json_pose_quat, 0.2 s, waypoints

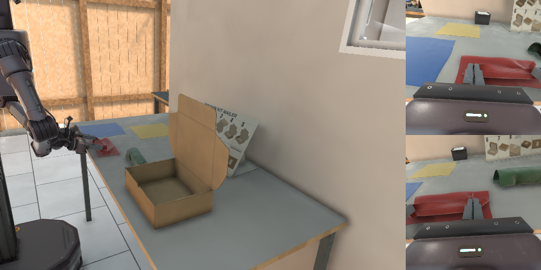R 399 -87 838, 95 4 -30, 4 -100 0, 2. L 390 73 838, 95 4 -29, 4 -100 -1, 3. Base. Camera 176 -1575 1461, 46 82 -34, 88 -47 6
{"right": {"position": [0.399, -0.087, 0.838], "rotation": [0.013, -0.805, -0.018, -0.593], "gripper": 0.002}, "left": {"position": [0.390, 0.073, 0.838], "rotation": [0.013, -0.805, -0.014, -0.594], "gripper": 0.003}, "base": [0.000, 0.000, 0.000]}

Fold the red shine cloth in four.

{"right": {"position": [0.392, -0.088, 0.827], "rotation": [0.014, -0.797, -0.016, -0.603], "gripper": 0.000}, "left": {"position": [0.383, 0.073, 0.825], "rotation": [0.013, -0.797, -0.015, -0.603], "gripper": 0.005}}
